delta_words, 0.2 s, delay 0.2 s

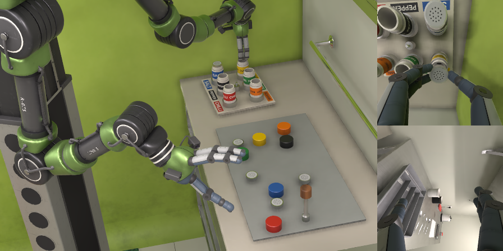R 4 841 1000, 91 20 -36, 19 -98 -8, 126, tips 0 -75 146, 12 74 147, -12 74 147. L 86 1132 2086, 0 100 0, -7 0 100, 27, tips 0 22 145, 12 -22 146, -12 -23 146. Base. Camera 1246, -6 57 82, 99 10 0

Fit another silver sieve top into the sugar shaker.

R right 0 tipaway 0i500500500m500500500 L down 16 tipaway 0 close 15t500479492i500520492m500520493 B500500500
